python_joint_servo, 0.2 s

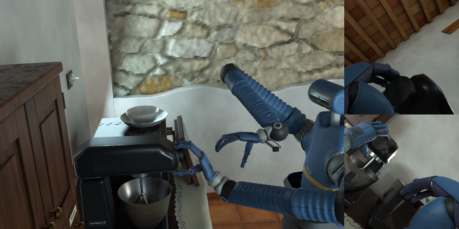R joints 130 15 -97 135 52 -102 118, 493 105 222, 63 2 -77, 77 0 63, 116, tips 15 -27 139, 23 110 143, 6 111 142, -11 111 138. L joints -50 119 46 125 -48 -71 135, 731 279 309, 98 -20 10, 10 0 -99, 102, tips 15 17 141, 23 -99 142, 6 -100 142, -10 -101 137. Torso joints 429. Camera 750 1603 932, -1 -95 -32, -100 3 -5
right.servo_j([2.272, 0.267, -1.692, 2.354, 0.915, -1.787, 2.062])
right.gripper.move(0.116)
right.move_thumb(0.015, -0.027, 0.139)
right.move_index(0.023, 0.110, 0.143)
right.move_middle(0.006, 0.111, 0.142)
right.move_ring(-0.011, 0.111, 0.138)
left.servo_j([-0.869, 2.078, 0.801, 2.178, -0.835, -1.242, 2.355])
left.gripper.move(0.102)
left.move_thumb(0.015, 0.017, 0.141)
left.move_index(0.023, -0.099, 0.142)
left.move_middle(0.006, -0.100, 0.142)
left.move_ring(-0.010, -0.101, 0.137)
torso.move(0.429)

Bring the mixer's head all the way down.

right.move_ring(-0.011, 0.111, 0.137)
left.servo_j([-0.876, 2.079, 0.799, 2.179, -0.838, -1.247, 2.356])
left.gripper.move(0.101)
left.move_middle(0.006, -0.099, 0.142)
